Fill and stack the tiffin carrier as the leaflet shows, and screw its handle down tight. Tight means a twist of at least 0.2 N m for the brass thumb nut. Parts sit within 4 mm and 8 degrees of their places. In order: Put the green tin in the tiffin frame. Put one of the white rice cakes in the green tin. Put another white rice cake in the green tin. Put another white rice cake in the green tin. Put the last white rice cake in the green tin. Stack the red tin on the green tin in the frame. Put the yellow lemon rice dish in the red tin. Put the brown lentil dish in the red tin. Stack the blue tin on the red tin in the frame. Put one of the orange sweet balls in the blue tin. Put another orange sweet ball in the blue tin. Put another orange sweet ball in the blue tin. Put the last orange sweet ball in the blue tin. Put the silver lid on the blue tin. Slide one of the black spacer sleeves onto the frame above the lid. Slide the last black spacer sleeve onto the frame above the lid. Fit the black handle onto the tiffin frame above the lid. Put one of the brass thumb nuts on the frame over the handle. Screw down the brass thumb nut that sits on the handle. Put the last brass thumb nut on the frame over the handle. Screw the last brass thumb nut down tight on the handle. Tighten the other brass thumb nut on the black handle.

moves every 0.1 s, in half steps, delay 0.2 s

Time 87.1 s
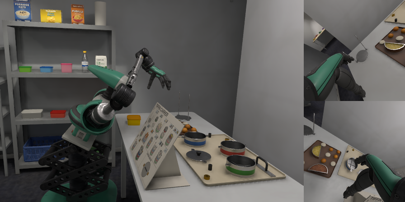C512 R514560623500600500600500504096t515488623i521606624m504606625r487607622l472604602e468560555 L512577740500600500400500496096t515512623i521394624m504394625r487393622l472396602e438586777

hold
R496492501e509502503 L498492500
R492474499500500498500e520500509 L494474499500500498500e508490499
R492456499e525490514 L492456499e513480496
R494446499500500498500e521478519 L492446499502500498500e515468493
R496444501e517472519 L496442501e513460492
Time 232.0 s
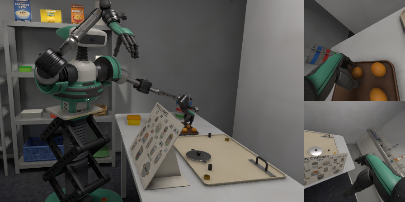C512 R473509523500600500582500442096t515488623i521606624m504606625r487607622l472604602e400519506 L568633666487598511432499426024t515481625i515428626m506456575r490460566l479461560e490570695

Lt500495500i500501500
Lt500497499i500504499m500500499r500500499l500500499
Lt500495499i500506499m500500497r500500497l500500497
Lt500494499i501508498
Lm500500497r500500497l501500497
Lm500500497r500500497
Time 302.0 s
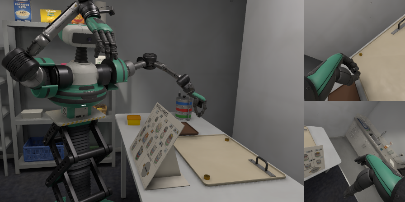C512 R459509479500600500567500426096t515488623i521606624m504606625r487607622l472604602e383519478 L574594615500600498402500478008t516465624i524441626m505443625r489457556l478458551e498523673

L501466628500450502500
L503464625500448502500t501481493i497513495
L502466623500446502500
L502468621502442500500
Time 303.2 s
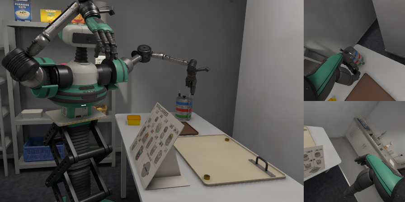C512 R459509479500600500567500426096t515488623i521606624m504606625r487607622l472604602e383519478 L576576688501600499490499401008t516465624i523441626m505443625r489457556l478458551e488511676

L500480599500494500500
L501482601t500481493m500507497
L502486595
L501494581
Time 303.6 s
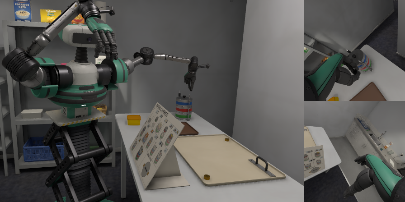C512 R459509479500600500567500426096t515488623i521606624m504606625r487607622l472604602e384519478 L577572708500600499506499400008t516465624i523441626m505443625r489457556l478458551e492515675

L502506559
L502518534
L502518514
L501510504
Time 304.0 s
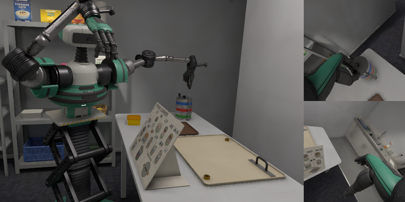C512 R459509479500600500567500426096t515488623i521606624m504606625r487607622l472604602e383519478 L577573724500600499505499400008t515465624i523442626m505442625r489457556l478458551e496521674

hold
hold
L502516500502500498500
L504532501
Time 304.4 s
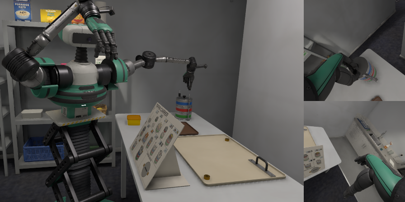C512 R459509479500600500567500426096t515488623i521606624m504606625r487607622l472604602e383519478 L577574724500600499505499400008t515465624i523442626m505442625r489457556l478458551e496521674

L502534500502500498500
L500526500
L500516500
L500512500
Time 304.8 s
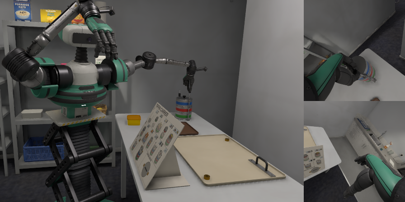C512 R459509479500600500567500426096t515488623i521606624m504606625r487607622l472604602e383519478 L578580724502600500505500400008t515465624i523442626m505442625r489457556l478458551e496522675

L500512500
L500512500
hold
Lt501482493i498514494
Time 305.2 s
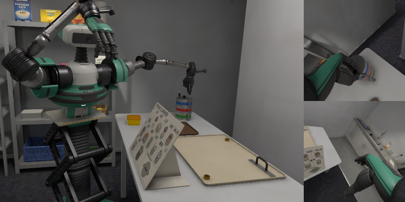C512 R459509479500600500567500426096t515488623i521606624m504606625r487607622l472604602e384519478 L578583724502600501505500400008t515465624i523442626m505442625r489457556l478458551e496523675

hold
hold
L500518500
L500536500
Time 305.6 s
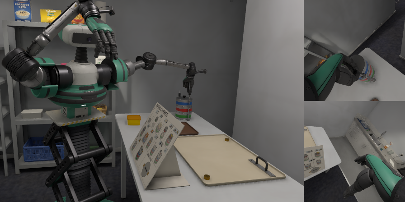C512 R459509479500600500567500426096t515488623i521606624m504606625r487607622l472604602e384519478 L578583724502600501505500400008t514465624i524443625m505442625r489457556l478458551e496524675

L500540500
L500532500
L500524500
L498516500t502485495i498509497m500506497
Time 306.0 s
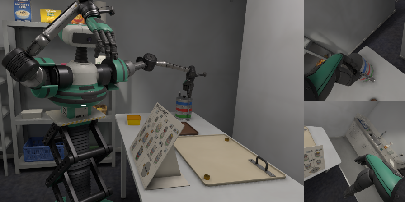C512 R459509479500600500567500426096t515488623i521606624m504606625r487607622l472604602e383519478 L578590724502600500505500400008t514465624i524444625m505442625r489457556l478458551e497525675

Lt501495499i499503499m500502499
Lt500501500i500499500m500499500
Lt500501500i500499500m500499500
L500498500t500501500i500499500m500498500
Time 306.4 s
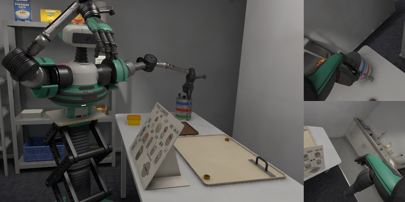C512 R459509479500600500567500426096t515488623i521606624m504606625r487607622l472604602e384519478 L578593724502600501505500400009t514466625i525443625m505442625r489457556l478458551e497527675

Lt500502500i500498500m500497500
Lt500505500i500494500m500494500r500501501l500501501
Lt501507500i499492500m500493500r501503503
Lt501504500m501495500r500502506l501502505
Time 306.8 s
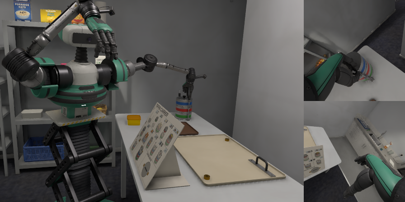C512 R459509479500600500567500426096t515488623i521606624m504606625r487607622l472604602e384519478 L578593724502600501505500400014t514469625i525440626m505439625r489457556l478458551e497527675

Lr500501505l501501503
L500494500l501501505
L500474500r500500502l500501504
L500452500r500500502l500500504
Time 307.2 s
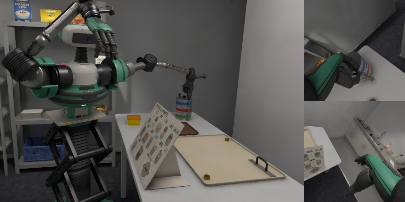C512 R459509479500600500567500426096t515488623i521606624m504606625r487607622l472604602e384519478 L578593724502600500505500400026t515474625i524433626m506433625r490460562l478460556e497527675

L498442500r500500502
L498444500r500500502l501500501
L498456500r500500502
L500470500
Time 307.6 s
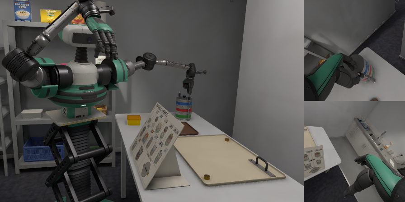C512 R459509479500600500567500426096t515488623i521606624m504606625r487607622l472604602e384519478 L578583724502600501505501400026t515474625i524433626m506433625r490460564l478461559e496524675

L502482500
hold
hold
L498500500
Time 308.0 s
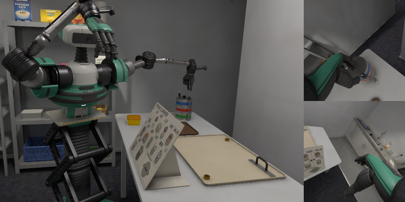C512 R459509479500600500567500426096t515488623i521606624m504606625r487607622l472604602e384519478 L578577724502600501505500400026t515474625i524433626m506433625r490460566l479461560e496522675

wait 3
B503498500
B508496500
B513493500
B518489500
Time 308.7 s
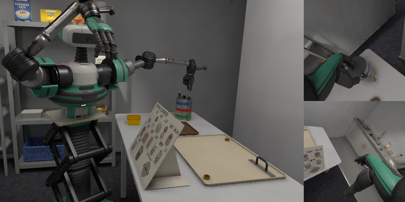C512 R459509479500600500567500426096t515488623i521606624m504606625r487607622l472604602e384519477 L578578724502600500505500400026t515474625i524433626m506433625r490460566l479461560e495522675

B523486500
B528484501
B532482501
B535479501
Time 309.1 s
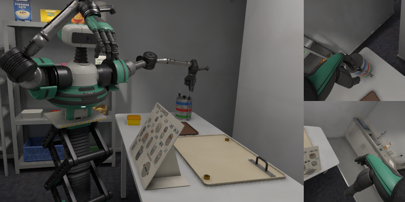C512 R461509467500600500567500426096t515488623i521606624m504606625r487607622l472604602e386519466 L580578712502600500505500400026t515474625i524433626m506433625r490460566l479461560e498522663

B538477500
B541476500
B543475500
B545474501
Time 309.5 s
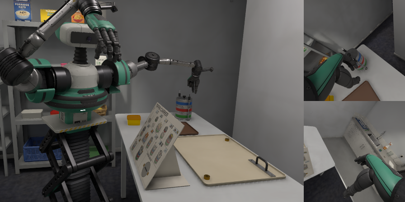C512 R465509451500600500568500426096t515488623i521606624m504606625r487607622l472604602e389519452 L584578697502600500505500400026t515474625i524433626m506433625r490460566l479461560e501522650

B545474501
B544474501
B543474501
B542475501
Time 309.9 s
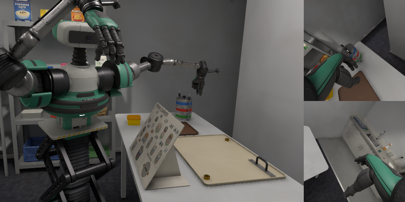C512 R470509429500600500568500426096t515488623i521606624m504606625r487607622l472604602e394519431 L589578675502600501505501400026t515474625i524433626m506433625r490460566l479461560e505522629

B540477500
B537479500
B534481500
B530483501
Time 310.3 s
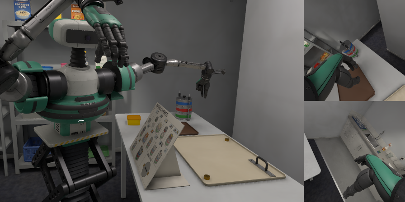C512 R475509409500600500568500426096t515488623i521606624m504606625r487607622l472604602e399519411 L593577655502600501506501400026t515474625i524433626m506433625r490460566l479461560e510522608

B525485501
B520488500
B515491500
B510494500
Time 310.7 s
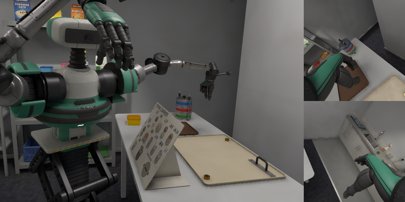C512 R478510395500600500568501427096t515488623i521606624m504606625r487607622l472604602e403519394 L596577641502600501506501400026t515474625i524433626m506433625r490460566l479461560e513522592

hold
hold
hold
hold
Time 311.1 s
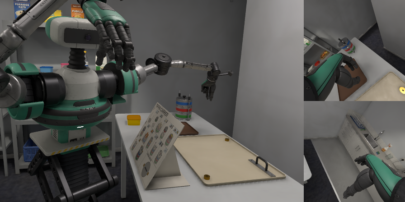C512 R479509392500600500568501427096t515488623i521606624m504606625r487607622l472604602e404519391 L596577638502600501506501400026t515474625i524433626m506433625r490460566l479461560e514522589

hold
hold
hold
hold
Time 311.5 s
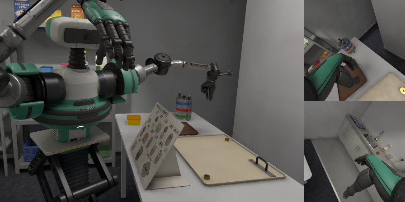C512 R479509392500600500568500427096t515488623i521606624m504606625r487607622l472604602e404519391 L596578638502600501506501400026t515474625i524433626m506433625r490460566l479461560e514522589

hold
Le497510505
L498500500e496520511
Le496528513
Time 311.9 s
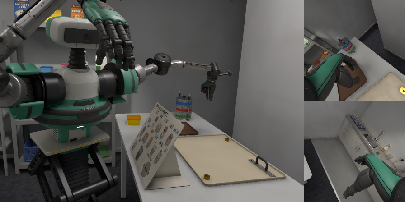C512 R479509392500600500568500427096t515488623i521606624m504606625r487607622l472604602e404519391 L596578639502600501506501400026t515474625i524433626m506433625r490460566l479461560e514522589

L498502500
Le497524509
L498500502e499526508
L500502500e499528506
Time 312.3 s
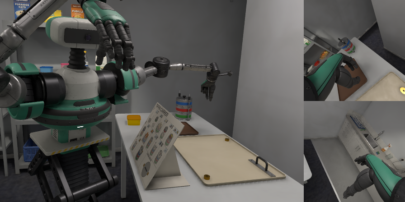C512 R479509392500600500568500427096t515488623i521606624m504606625r487607622l472604602e404519391 L596578639502600501506501400026t515474625i524433626m506433625r490460566l479461560e513526591

Le501524504
L500502500e505524503
L498502500e503522504
L498502498e500524502
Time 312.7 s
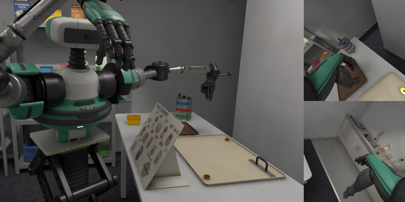C512 R479509392500600500568500427096t515488623i521606624m504606625r487607622l472604602e404519391 L596577639502600501505501400026t515474625i524433626m506433625r490460566l479461560e513532592

Le502524502
L500502500498500502500e508522497
Le510516496
L498502500
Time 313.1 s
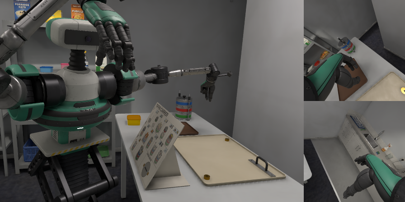C512 R479509392500600500568500427096t515488623i521606624m504606625r487607622l472604602e404520391 L596577638502600501505501400026t515474625i524433626m506433625r490460566l479461560e513537593

Le500512500
hold
hold
L500500500
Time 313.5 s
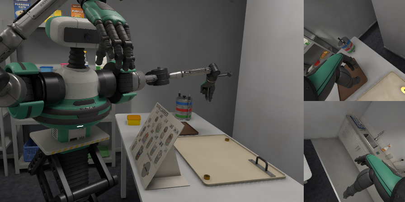C512 R479509392500600500568500427096t515488623i521606624m504606625r487607622l472604602e403519391 L596577639502600500505500400026t515474625i524433626m506433625r490460566l479461560e513540592

hold
L501496494
L510484474
L520476450
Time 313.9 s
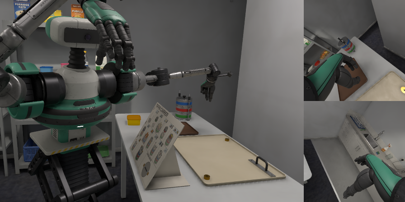C512 R479509392500600500568500427096t515488623i521606624m504606625r487607622l472604602e404519391 L596577638501600501505500400026t515474625i524433626m506433625r490460566l479461560e514540592

L530486424
L535504407500506500500t500503500i500497500m500497500
L538516400500524500500t500505500i500495500m500495500
L538522398500540500500
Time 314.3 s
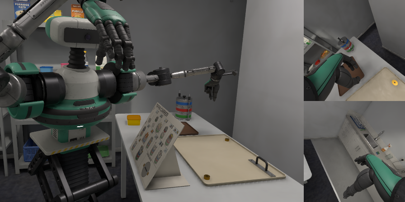C512 R479509392500600500568500427096t515488623i521606624m504606625r487607622l472604602e404519391 L601575626502600501505500400026t515474625i524433626m506433625r490460566l479461560e516540590

L539526394498548500500
L542530389498550500500
L544534387500548500500
L544536385500542500500
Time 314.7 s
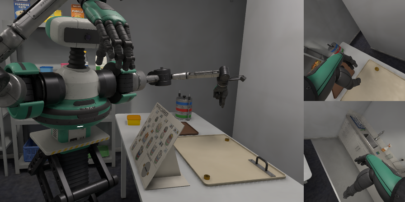C512 R479509392500600500568500427096t515488623i521606624m504606625r487607622l472604602e404519391 L609580603502600500476501403036t515479625i524428626m506428625r490460566l479461560e517540590

L542536388498536500500
L544536387498536500500
L542538389498538500500
L542540389500540500500
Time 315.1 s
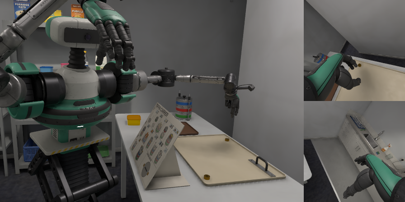C512 R479509392500600500568500427096t515488623i521606624m504606625r487607622l472604602e404519391 L618588579501600500448501414036t515479625i524428626m506428625r490460566l479461560e521540585

L543540391500544500500
L541542392500546500500
L539544394500544498500
L538546400500536498500
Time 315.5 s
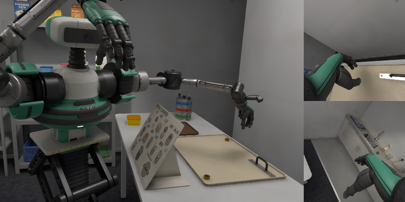C512 R479509392500600500568500427096t515488623i521606624m504606625r487607622l472604602e403519391 L627597555500600500425500434036t515479625i524428626m506428625r490460566l479461560e529541576

L536546411498520498500e535512431
L530546424e531510428
L525546441
L516546461
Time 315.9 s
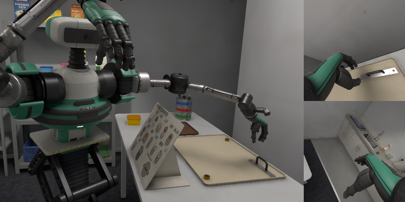C512 R479509392500600500568500427096t515488623i521606624m504606625r487607622l472604602e404519391 L634607534500600499412500452036t515479625i524428626m506428625r490460566l479461560e536544563

L509540480
L503530495
L500516500
L500504500
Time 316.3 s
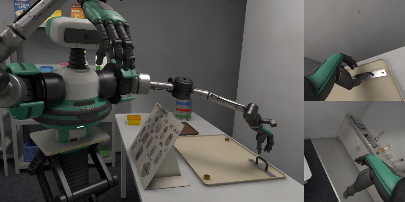C512 R479509392500600500568500427096t515488623i521606624m504606625r487607622l472604602e404519391 L637618527500600499413500452036t515479625i524428626m506428625r490460566l479461560e539548551

hold
hold
L498524500
L498546502
L500550500
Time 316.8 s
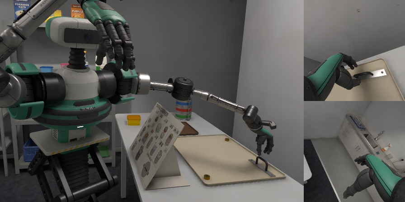C512 R479509392500600500568500427096t515488623i521606624m504606625r487607622l472604602e404519391 L637618527501600499413500452036t515479625i524428626m506428625r490460566l479461560e539548551

L500540500t500495500i500504500m500503500
L500526500t500492500i500506500m500505500
L500514502i500506500m500505500
Lt500494500i500506500m500505500
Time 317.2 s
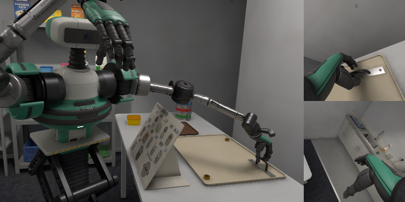C512 R479509392500600500568500427096t515488623i521606624m504606625r487607622l472604602e404519391 L637629527500600499413500451032t515476625i524430626m506430625r490460566l479461560e539553547

Lt500495500i500506500m500505500
Lt500495500i500506500m500505500
Lt500495500i500506500m500505500
Lt500495500i500506500m500505500
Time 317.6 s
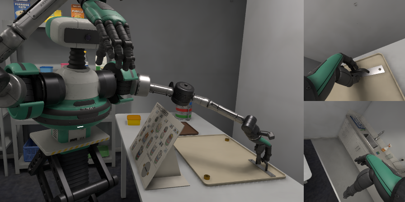C512 R479509392500600500568500427096t515488623i521606624m504606625r487607622l472604602e404519391 L637630527500600499413500452018t515469625i524437626m506435625r490460566l479461560e539554546

Lt500494500i500506500m500505500
Lt500494500i500507500m500505500
Lt500494500m500505500
Lm500505500
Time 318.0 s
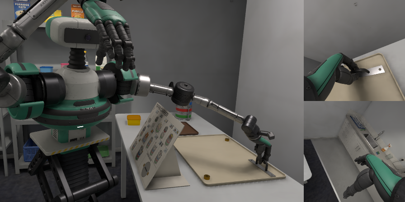C512 R479509392500600500568500427096t515488623i521606624m504606625r487607622l472604602e404519391 L637630527501600499413500451005t515463625i524444626m506442625r490460566l479461560e539554546

Lt501497498i499504498m500501499
Lt501492497i498506498m500501499r500499499l500500499
Lt502488495i498507497m500502497r500500497l500500497
Li498506498m500503498r500500497l501500497
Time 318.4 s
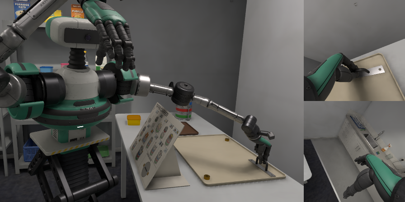C512 R479509392500600500568500427096t515488623i521606624m504606625r487607622l472604602e404519391 L637630527501600499413500451000t515460625i525448626m506447625r490460566l479461560e539554546

Lt502490497r500500497
Lt502491497i498506498r500500497l501499497
hold
L500484500r500500497l500500498
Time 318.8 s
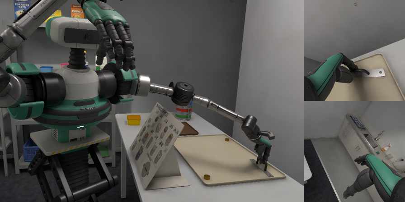C512 R479509392500600500568500427096t515488623i521606624m504606625r487607622l472604602e404519391 L637630527500600499413500451000t514457624i524449626m507447624r490460562l479461556e539554546

L498456502r500499497l500500498
L498426512
L497404531
L496396551500504500500r500499498l500499498
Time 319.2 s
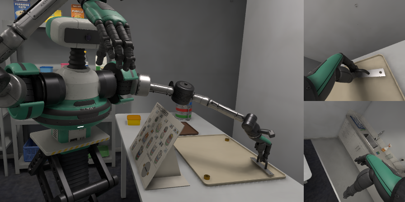C512 R479509392500600500568500427096t515488623i521606624m504606625r487607622l472604602e404519391 L637624527501600499413500451000t514457624i524449626m507447624r490460558l479460553e539550551

L497394565500510500500
L496396574500514502500
L495398578500516502500i498507497r499498499l500499499
L495400580500516500500
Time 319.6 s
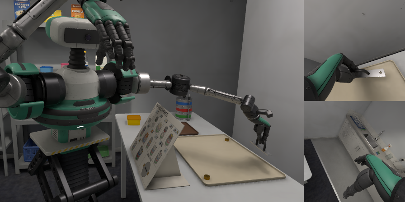C512 R479509392500600500568500427096t515488623i521606624m504606625r487607622l472604602e404519391 L637605537501600499411501454000t514457624i524449626m507447624r490459557l478459551e536544562

L495402582500514500500
L495408580500514500500
L494416576500516500500
L495430568500514500500
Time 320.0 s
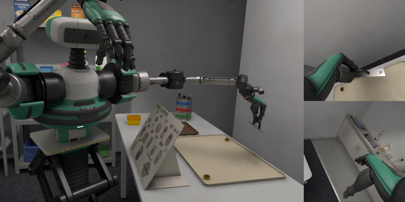C512 R479509392500600500568500427096t515488623i521606624m504606625r487607622l472604602e404519391 L636583554501600500406501465000t514457624i524450625m507447624r490457556l478458550e531540573

L498444559500508500500
L498464547
L498484535
L498496523
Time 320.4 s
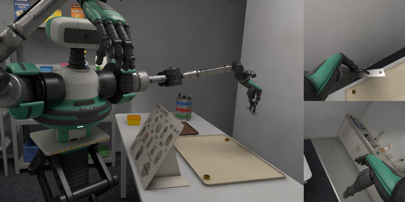C512 R479509392500600500568500427096t515488623i521606624m504606625r487607622l472604602e404519391 L636567570501600499404501474000t514457624i524450625m507447624r490457556l478458550e529538576

L500498510500500500500
hold
hold
hold
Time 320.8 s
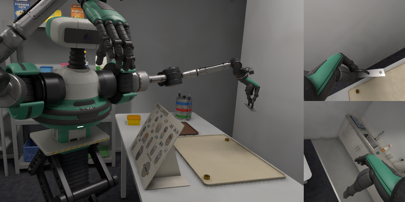C512 R479509392500600500568500427096t515488623i521606624m504606625r487607622l472604602e404519391 L636566574501600499404501474000t514457624i524450625m507447624r490457556l478458550e529538576

hold
hold
B495503504
B487508510
L497500507 B478513517
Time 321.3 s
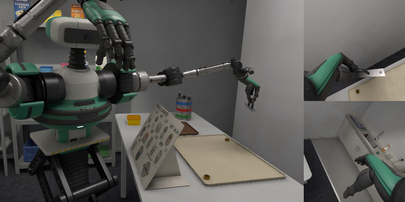C512 R479509392500600500568500427096t515488623i521606624m504606625r487607622l472604602e404519391 L636566574501600499404501474000t514457624i524450625m507447624r490457556l478458550e529537576

B470518523
B463522528
Li498506498 B459524530
B457524532
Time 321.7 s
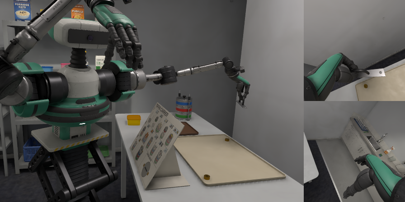C512 R483510407500600500572501431096t515488623i521606624m504606625r487607622l472604602e407519400 L629566598501600500405501468000t514457624i524450625m507447624r490457556l478458550e523538591

B458524531
B462522529
B468519525
B475515520
